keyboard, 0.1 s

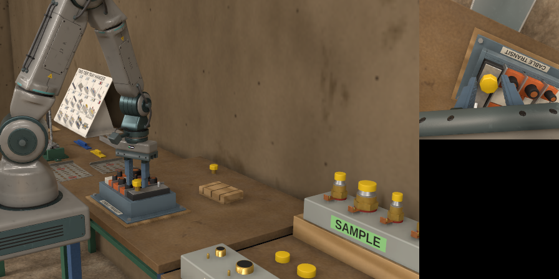R -199 527 1513, 0 100 -2, -88 1 47, 40. Base. Camera 629, 0 26 97, 100 -1 0

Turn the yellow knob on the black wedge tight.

> q11
